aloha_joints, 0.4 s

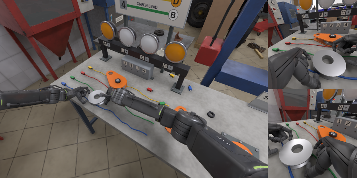R joints 50 0 -74 63 19 -41 88, 576 167 872, 2 57 -82, 100 -3 0, 30, tips 13 10 91, 13 69 91, 5 37 62, -8 34 55, -18 33 51. L joints 84 51 -130 76 17 12 120, 579 266 873, -2 -57 -82, -100 3 0, 30, tips 13 -10 91, 13 -69 91, 6 -36 62, -8 -33 55, -18 -33 50. Torso joints 792. Base. Head 0 49. Camera 133 2 1459, 66 0 -75, 0 -100 0
[1.471, 0.893, -2.271, 1.331, 0.303, 0.214, 2.086, 0.37, 0.013, -0.010, 0.091, 0.013, -0.069, 0.091, 0.006, -0.036, 0.062, -0.008, -0.033, 0.055, -0.018, -0.033, 0.050, 0.870, -0.005, -1.291, 1.104, 0.334, -0.721, 1.530, 0.38, 0.013, 0.010, 0.091, 0.013, 0.069, 0.091, 0.005, 0.037, 0.062, -0.008, 0.034, 0.055, -0.018, 0.033, 0.051, 0.792, 0.000, 0.000, 0.000, 0.000, 0.849]

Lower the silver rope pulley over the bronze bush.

[1.442, 0.878, -2.233, 1.356, 0.311, 0.162, 2.069, 0.29, 0.013, -0.015, 0.091, 0.013, -0.065, 0.091, 0.006, -0.036, 0.062, -0.008, -0.033, 0.056, -0.018, -0.032, 0.050, 0.916, -0.058, -1.374, 1.021, 0.343, -0.681, 1.606, 0.28, 0.013, 0.016, 0.090, 0.013, 0.063, 0.091, 0.005, 0.037, 0.061, -0.008, 0.034, 0.055, -0.018, 0.033, 0.050, 0.791, 0.000, 0.000, 0.001, 0.000, 0.848]
